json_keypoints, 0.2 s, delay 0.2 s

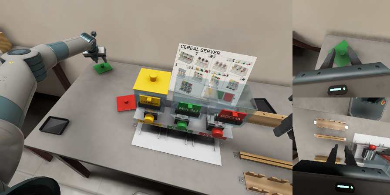R 437 -346 238, 0 0 -100, 0 100 0, 29. L 879 534 66, 54 18 -82, 32 -95 0, 50. Base. Camera 132 19 636, 64 16 -75, 24 -97 0
{"right": {"points": [437.4, -346.3, 357.7, 437.2, -370.5, 237.7, 437.1, -321.7, 237.7]}, "left": {"points": [813.9, 511.8, 164.7, 889.7, 500.4, 66.0, 867.5, 567.0, 66.2]}, "base": [0.0, 0.0, 0.000]}

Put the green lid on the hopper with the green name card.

{"right": {"points": [437.4, -346.1, 357.7, 437.2, -370.3, 237.7, 437.1, -321.5, 237.7]}, "left": {"points": [814.1, 509.8, 136.0, 890.6, 498.0, 37.8, 868.9, 564.8, 38.0]}, "base": [0.1, 0.1, 0.000]}
